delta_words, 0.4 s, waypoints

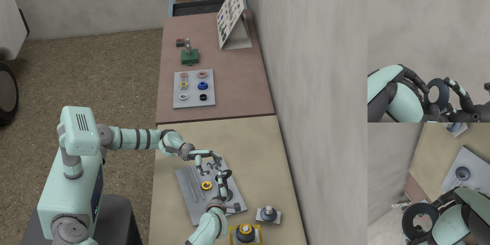R 1 1097 950, 5 -47 88, 20 87 45, 36, tips 13 6 105, 13 71 105, 6 38 53. L -28 1095 966, 34 32 -88, -92 31 -24, 12, tips 14 -22 90, 14 -57 92, 5 -36 62. Base. Camera 1383, -8 66 75, 99 12 0

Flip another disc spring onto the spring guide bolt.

R right 3 down 2 near 5 close 15t500510500i501492500m500500500 L left 8 up 4 away 12 tipaway 0 open 1t500500500i500500500m500500500 B500500500
